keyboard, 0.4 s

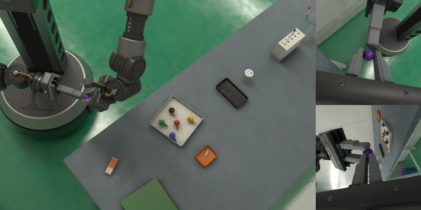R -197 1103 529, 96 11 -25, -11 99 1, 5. L -164 1100 518, -63 76 16, 27 1 96, 22. Camera 1246, 6 91 41, 100 -7 0

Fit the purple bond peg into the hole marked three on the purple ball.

R> d4 s1 x5 L> x22
